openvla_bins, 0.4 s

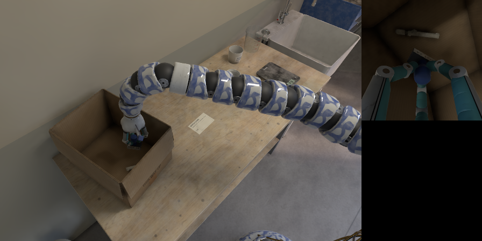R -192 78 986, -9 67 74, -99 -12 -1, 18, tips 0 -16 146, 15 9 146, -15 9 146. Camera 1871, 1 -63 -78

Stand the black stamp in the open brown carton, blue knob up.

130 155 162 134 131 114 6 128 128 128 128 128 128 128 128 128
